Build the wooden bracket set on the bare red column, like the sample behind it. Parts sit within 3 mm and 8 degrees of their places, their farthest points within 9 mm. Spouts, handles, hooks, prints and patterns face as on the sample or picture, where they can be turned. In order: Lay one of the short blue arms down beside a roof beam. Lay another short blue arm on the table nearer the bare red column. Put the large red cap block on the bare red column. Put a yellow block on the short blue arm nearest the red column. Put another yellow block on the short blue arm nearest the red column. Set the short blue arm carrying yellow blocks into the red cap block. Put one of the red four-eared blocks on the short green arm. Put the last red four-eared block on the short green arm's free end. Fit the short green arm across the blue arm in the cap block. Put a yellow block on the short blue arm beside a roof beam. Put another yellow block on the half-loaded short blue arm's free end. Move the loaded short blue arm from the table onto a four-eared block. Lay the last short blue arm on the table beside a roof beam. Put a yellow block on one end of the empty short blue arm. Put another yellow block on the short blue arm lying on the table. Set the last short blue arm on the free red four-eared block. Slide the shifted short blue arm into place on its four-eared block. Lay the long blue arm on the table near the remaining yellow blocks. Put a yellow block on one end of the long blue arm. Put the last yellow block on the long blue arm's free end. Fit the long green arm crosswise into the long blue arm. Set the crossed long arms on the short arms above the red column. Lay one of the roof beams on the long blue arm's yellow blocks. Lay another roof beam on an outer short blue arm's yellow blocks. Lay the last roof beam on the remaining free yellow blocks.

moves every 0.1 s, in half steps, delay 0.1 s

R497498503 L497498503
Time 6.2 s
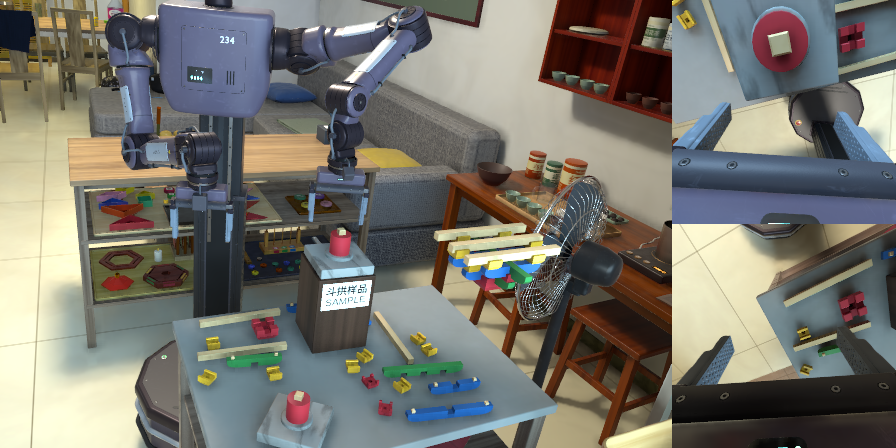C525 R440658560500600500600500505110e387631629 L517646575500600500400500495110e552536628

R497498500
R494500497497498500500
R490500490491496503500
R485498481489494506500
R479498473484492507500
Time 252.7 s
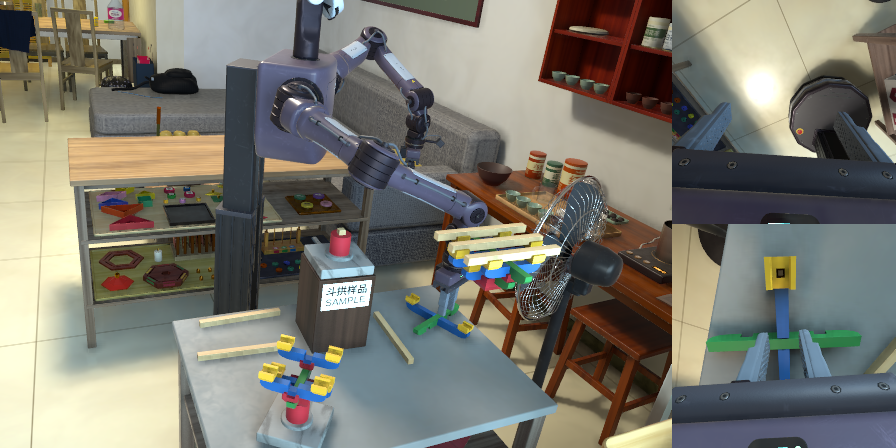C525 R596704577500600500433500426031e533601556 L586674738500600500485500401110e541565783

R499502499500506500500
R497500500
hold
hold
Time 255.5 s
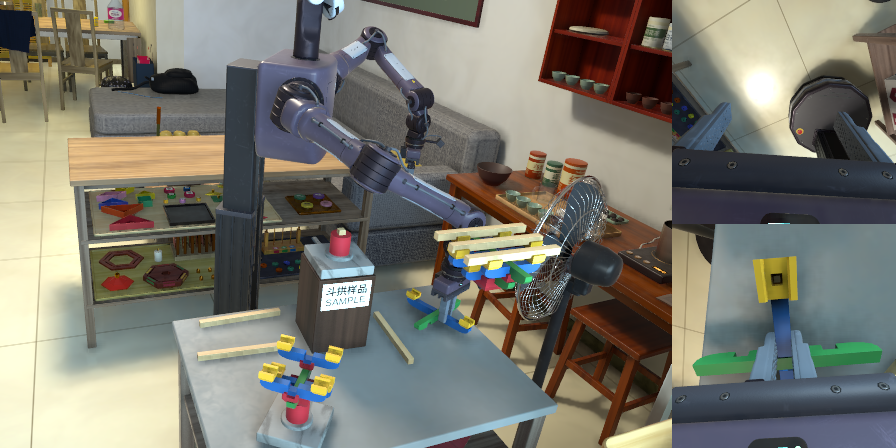C525 R596709577500600500430500428014e534603557 L586674738500600500485500401110e541565783

R482432496506496492500
R469420491507496485500
R456410490507496482500
R451406490509496480500
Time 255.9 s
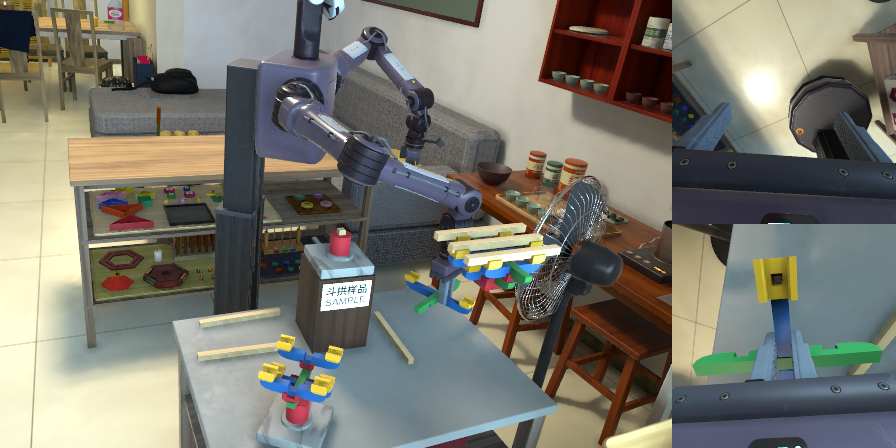C525 R592693576507600503432507427014e523597548 L587674738500600500485500401110e541565783

R449406488509496480500
R451408487509494480500
R451410484507494479500
R451410481507496479500
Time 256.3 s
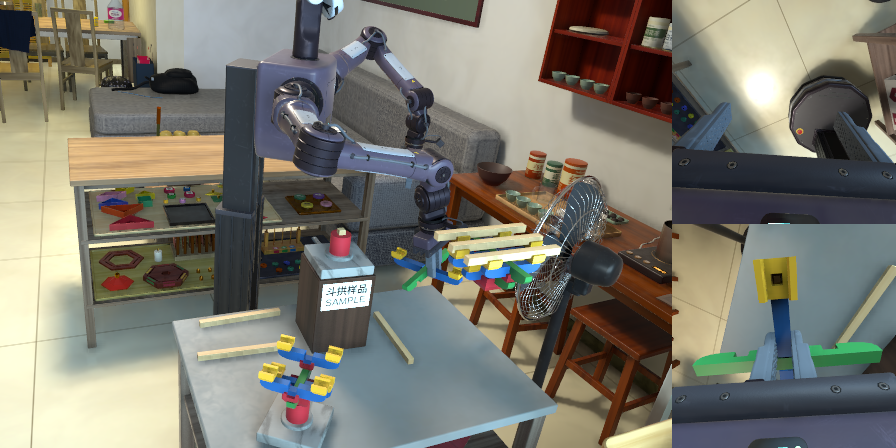C525 R581672573522597509437522425014e499591538 L586674738500600500485500401110e541565783

R449410477507496479500
R448412470507494479500
R449412465507494479500e397508514
R450416460507496482500e409516522
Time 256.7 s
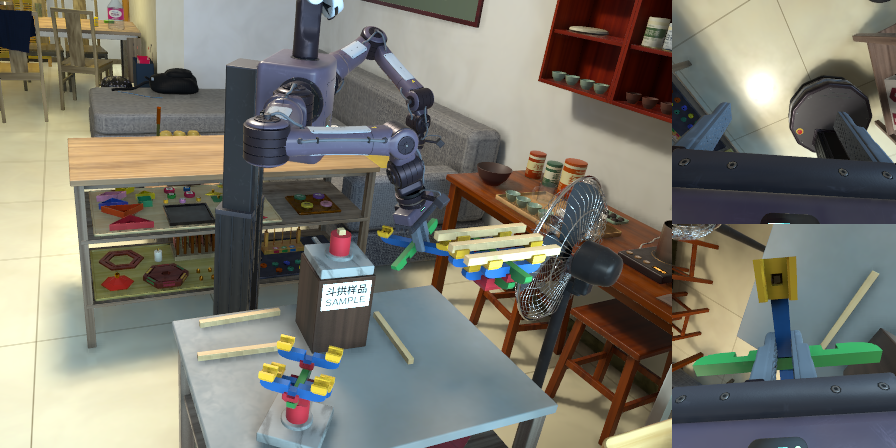C525 R570653567538591515445536425014e472588538 L586674738500600500485500401110e541565782

R450418454507496482500e418520527
R452422449503492483500e432508528
R453428443500488483500e439490529
R450434437497488486500e445472529
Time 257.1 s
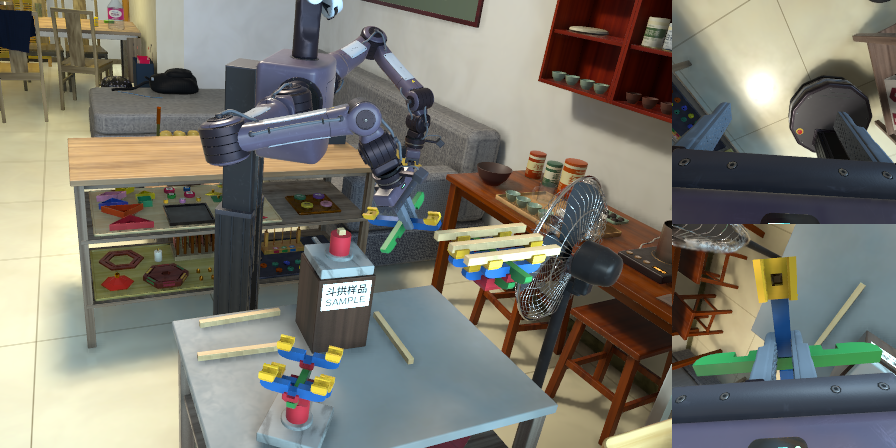C525 R559634557550584521454546424014e452592544 L586674738500600500485500401110e542565782

R446442430495488486500e450460529 Le503494494
R444466423492486491500e463448528
R446494416489486497500e479442521
R453532420489486506500
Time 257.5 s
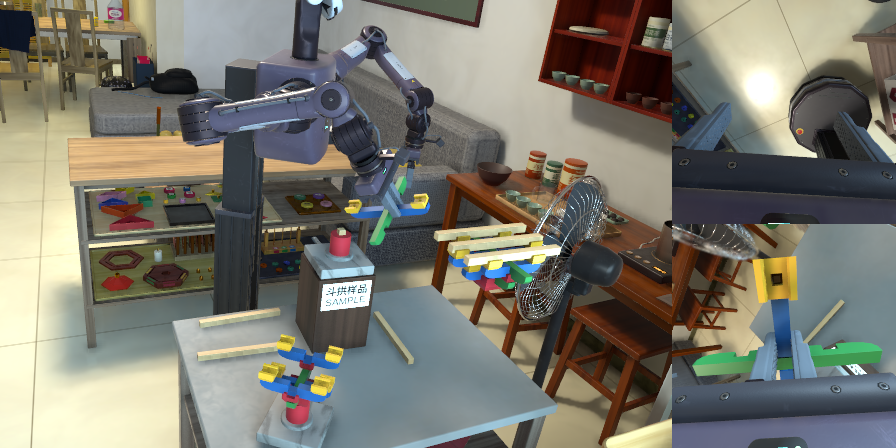C525 R546623539555580523468546417014e440580552 L586674738500600500485500401110e542564782

R461558426487488513500
R464574429486492517500
R461576429486494520500
R456572429486492522500
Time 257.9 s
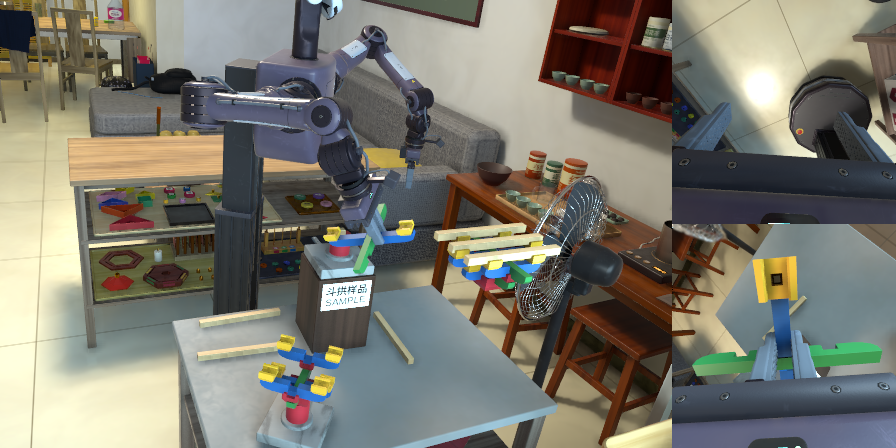C525 R539634523547586520472537411014e443576551 L586674737500600500485500401110e542564782

R453566426484494524500e547476479
R453562423487494524500
R451558422488494522500
R453556420488496522500
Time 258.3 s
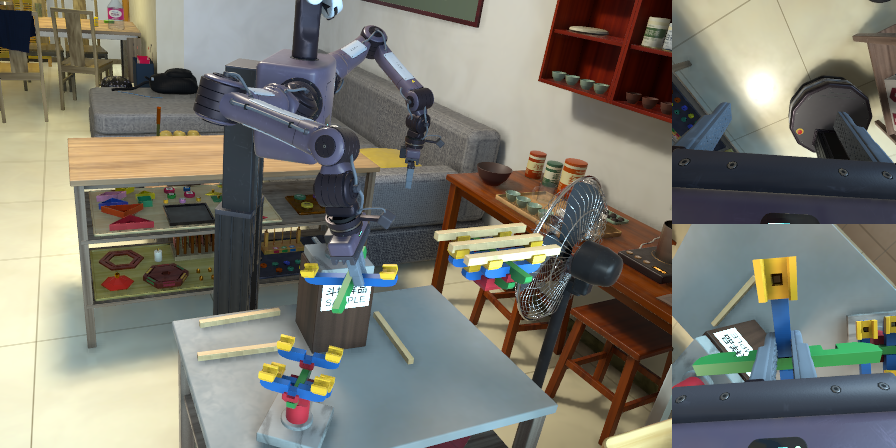C525 R529650506530594514472522407014e452572546 L586674737500600500485500401110e542564782

R451554419487496521500
R450554420487492521500
R451550422490492521500
R460548433491496520500
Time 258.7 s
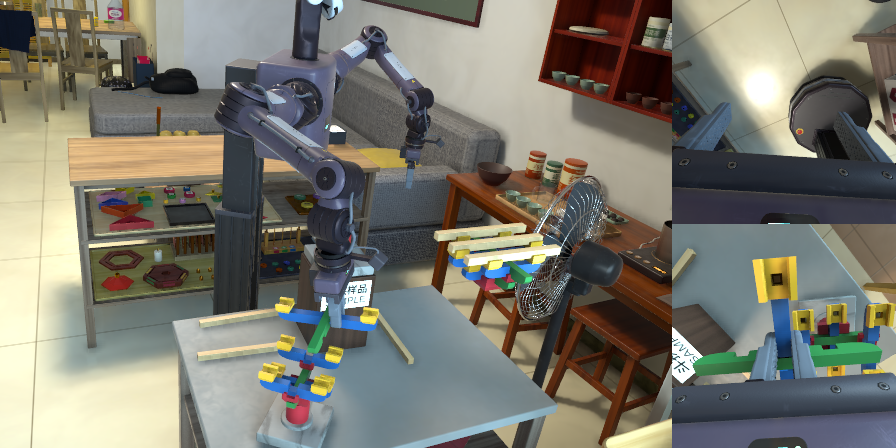C525 R518663487514599506474510404014e464575541 L586674737500600500485500401110e542564782

R465546447491500517500
R475536469493500513500
R485526487496502507500
R492512497
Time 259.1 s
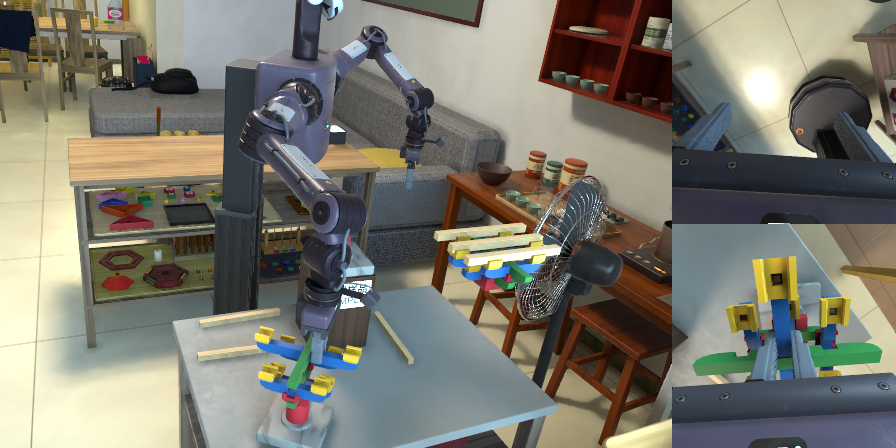C525 R511673475501600501475501403014e476587538 L586674737500600500485500401110e542565782

hold
hold
hold
hold
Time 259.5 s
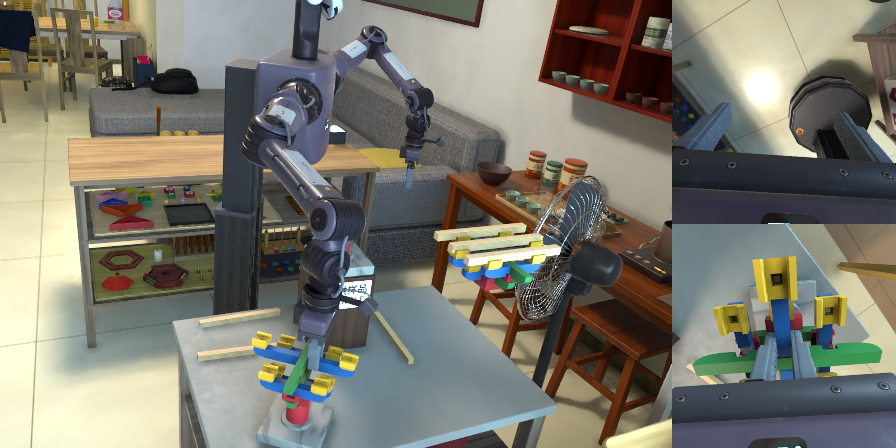C525 R510675474500600500474500403014e477588537 L586674737500600500485500401110e542565782

hold
R500496506
R501494507
hold
hold
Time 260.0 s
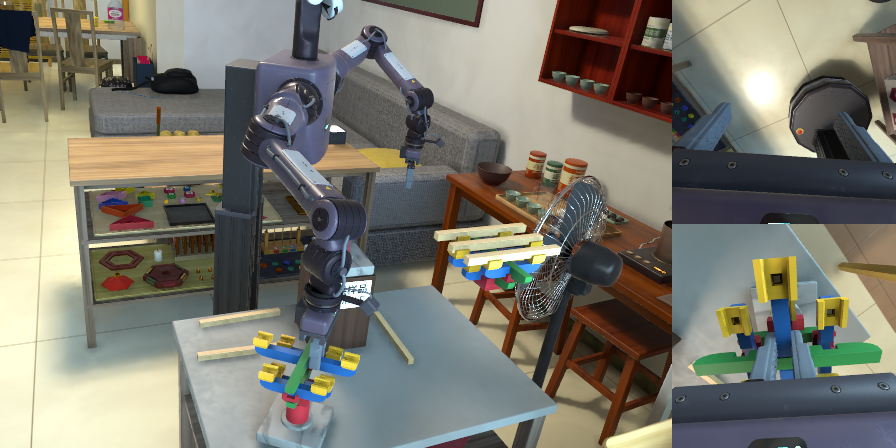C525 R510675474500600500474500403014e477588537 L586674737500600500485500401110e542565782

hold
R491504503499498501500
R487510504
R490506504
R496502504499500499500
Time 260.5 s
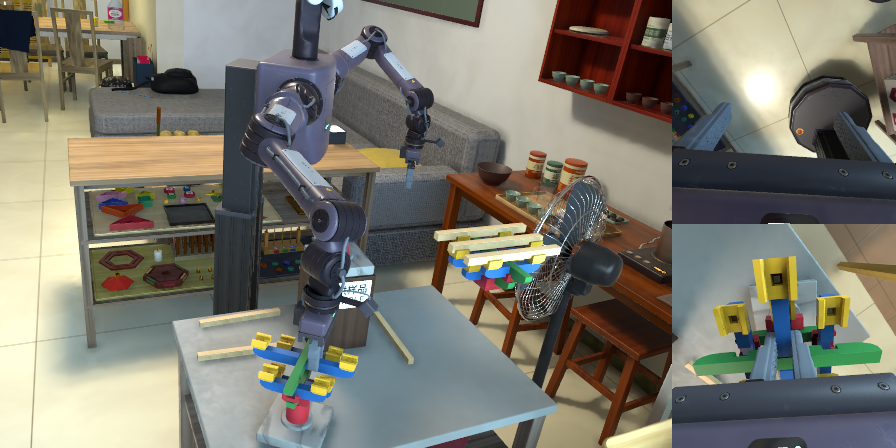C525 R509676474499600500475499403014e476588538 L586674737500600500485500401110e542565782

R497506503
R499514504
R499518504
R497516503500502500500
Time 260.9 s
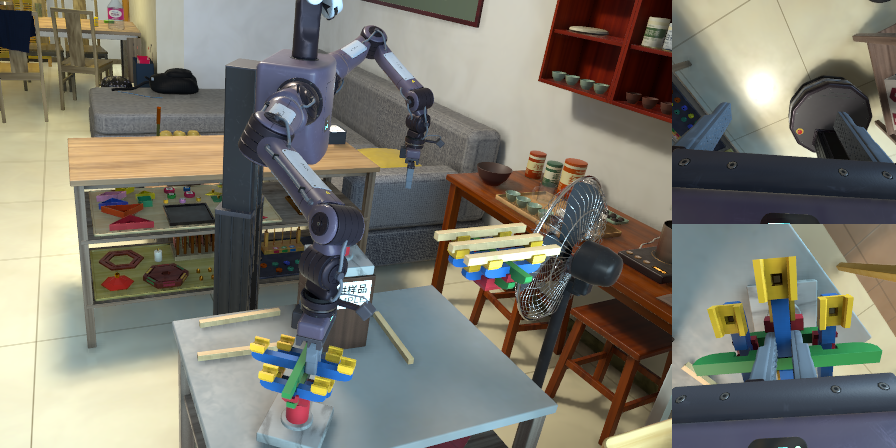C525 R509678474500600499475499403014e476588538 L586674737500600500485500401110e542565782

R497514503
R497512503
R496506504
R497500506
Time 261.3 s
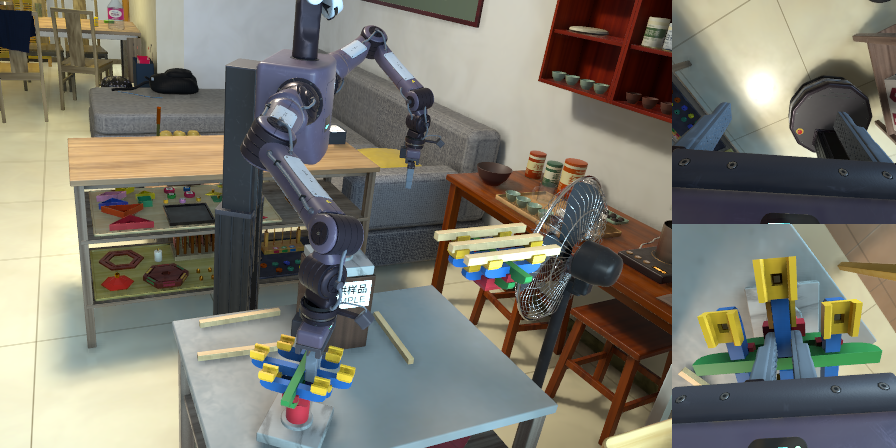C525 R509682474500600499474499403014e477590537 L586674737500600500485500401110e542565782

R499500504
hold
hold
R497500503500500500511
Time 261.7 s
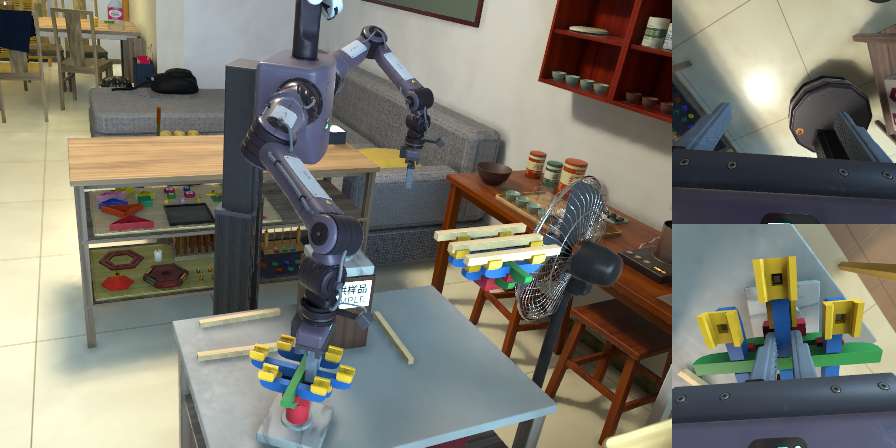C525 R509682474500600499474499403014e477589537 L586674737500600500485500401110e542564782

hold
hold
hold
hold
hold
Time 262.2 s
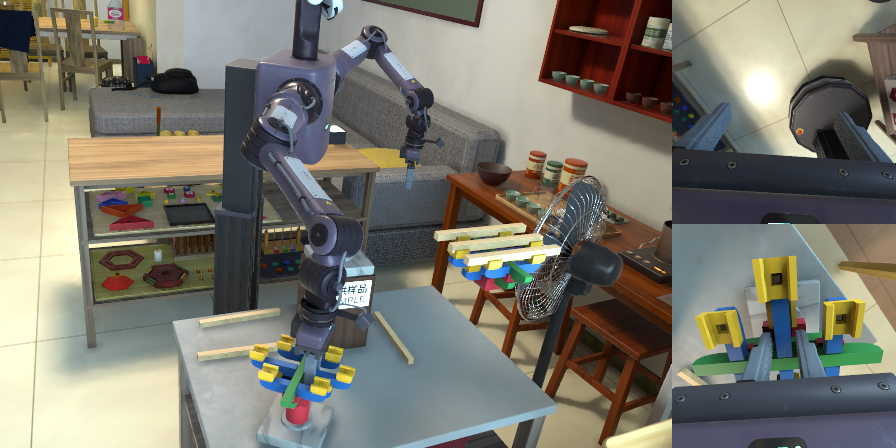C525 R509683474500600500474499403025e477590537 L586674737500600500485500401110e542564782

hold
R499498504
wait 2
R497474503
R497452503
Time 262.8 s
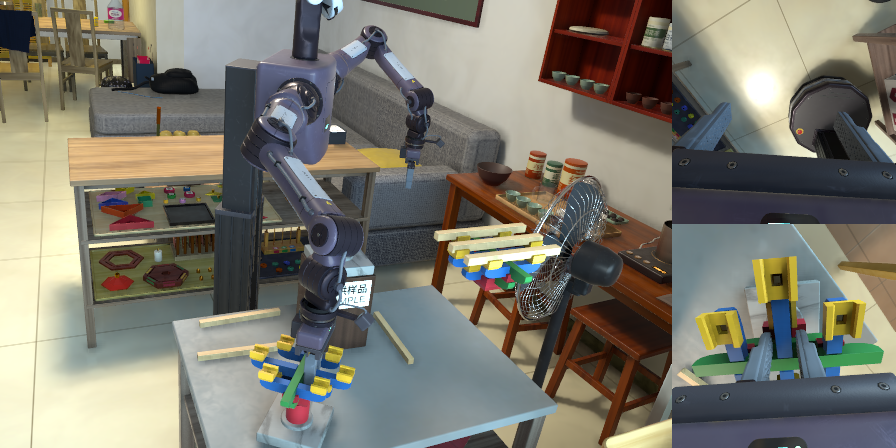C525 R509682474500600500474500403025e477590537 L586674737500600500485500401110e542565782

R497446503
R496450507500498500506
R488450520500494500500
R477452534499488499500
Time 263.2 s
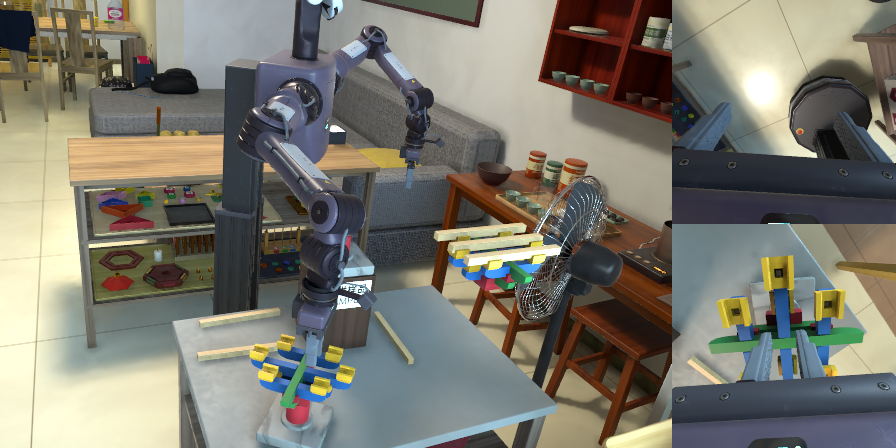C525 R509671475500600499476499403025e475585538 L586674737500600500485500401110e542565782

R460466556500484500500
R447484577500482500500
R440496590500482500500
R438502594501480499500
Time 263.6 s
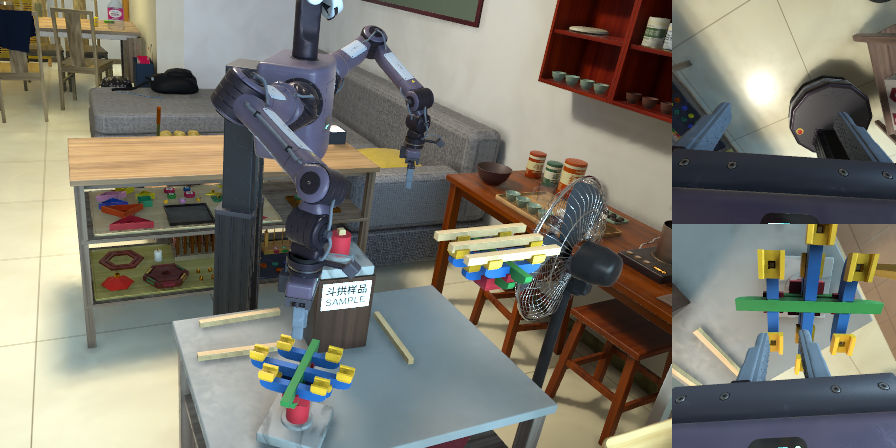C525 R499665488500600498488498401031e461569544 L586674738500600500485500401110e542565782

R440508593503478500500e432464550
R440510593501478501500
R440514590500478500500
R440516590501480499500
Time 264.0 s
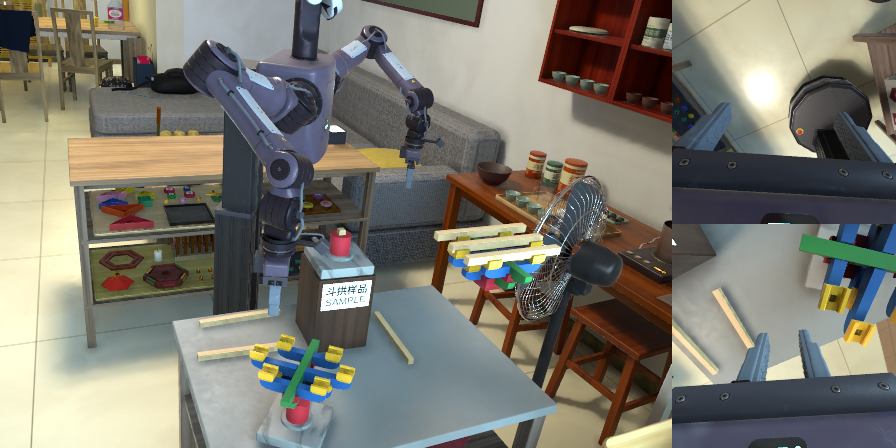C525 R486667508500600498504498400031e445559556 L586674737500600500485500401110e542564782

R441524588503480500500
R444536583501478501500
R457560565500478500500e480506514
R470582544501480499500e495528486
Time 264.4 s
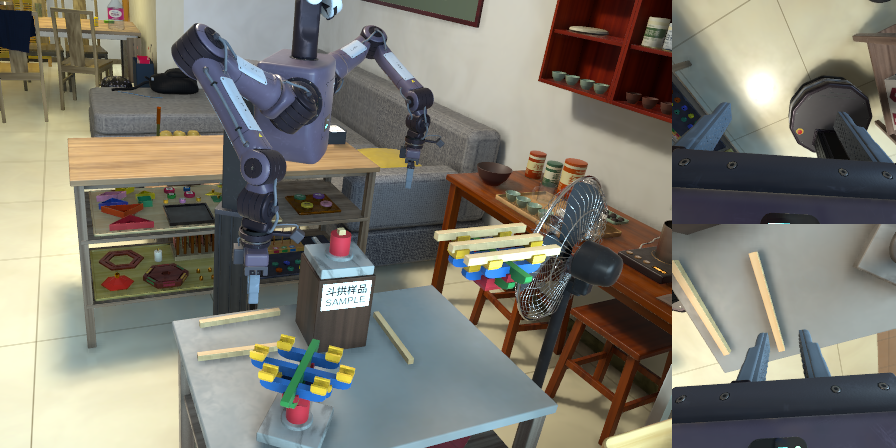C525 R473675527500600499520499402031e437553566 L586674738500600500485500401110e542564782

R481588527503482500500e509538466
R490580513500484500500e516540462
R494560506500490500500e516532468
R499540504500496500500e513524476
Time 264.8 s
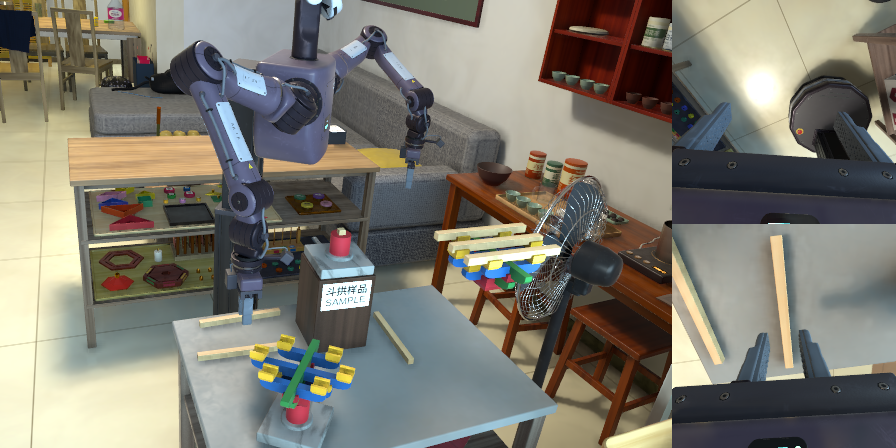C525 R470693532500600500533500406031e437560561 L586674737500600500485500401110e542564782

R499520504
hold
hold
hold
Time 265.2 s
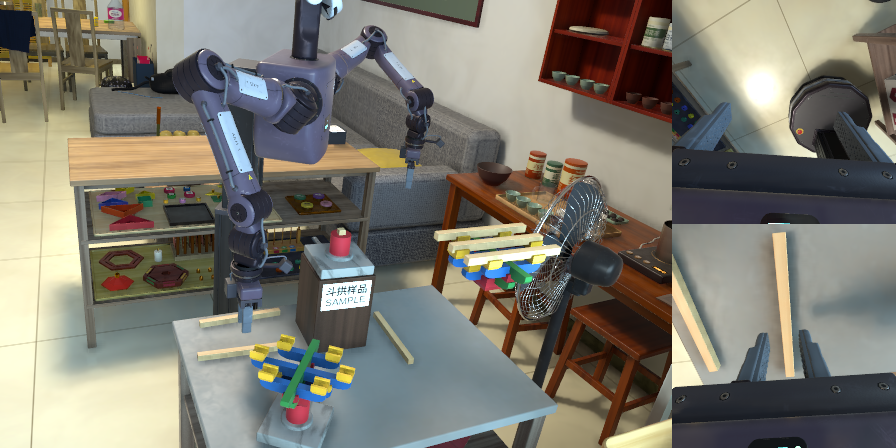C525 R470697532500600500534500406031e439564558 L586674738500600500485500401110e542564782

hold
hold
R499500499
R497500497
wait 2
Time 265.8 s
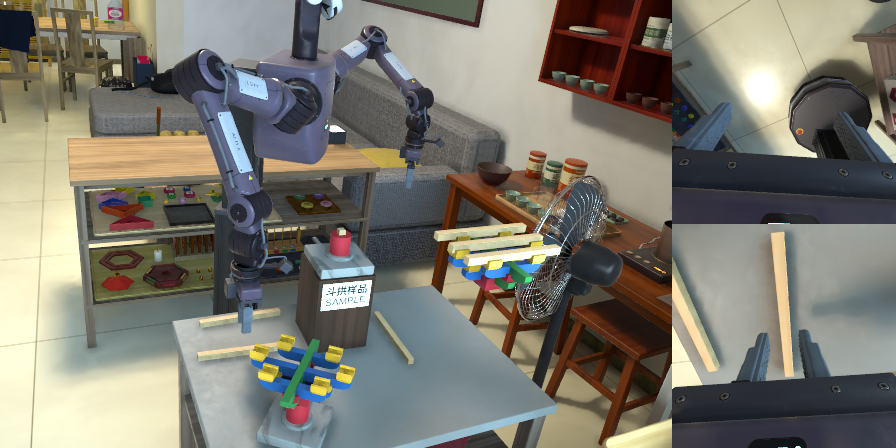C525 R470697532500600500534500406031e439564558 L586674738500600500485500401110e542564782

R499530501
R499558501
R500566500e522546468
R499560499500500500469
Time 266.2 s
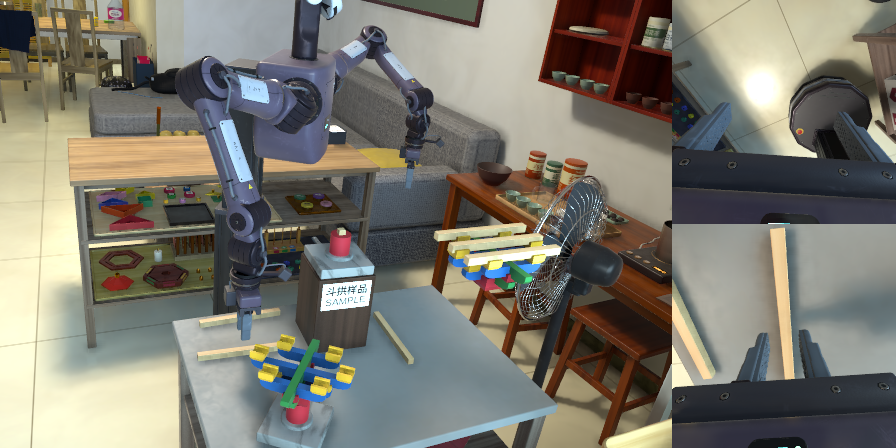C525 R470704532500600500534500406031e442568554 L586674738500600500485500401110e542564782

R497542500
R497524503
R499510504
R499502501
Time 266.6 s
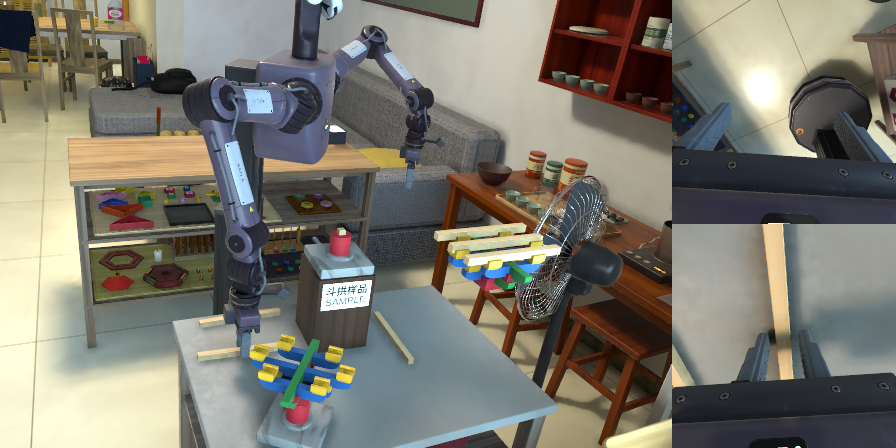C525 R470714532500600500534500406031e446575549 L586674737500600500485500401110e542564782

hold
hold
hold
hold
R499486501
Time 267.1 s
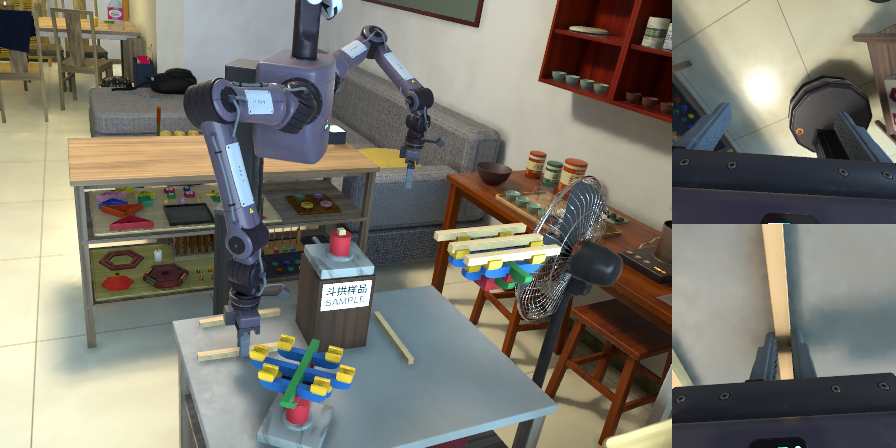C525 R470715532500600500534500406014e447575549 L586674738500600500485500401110e542564782

R499472501
R497458503
R499446501e471470528
R500436500500504500500
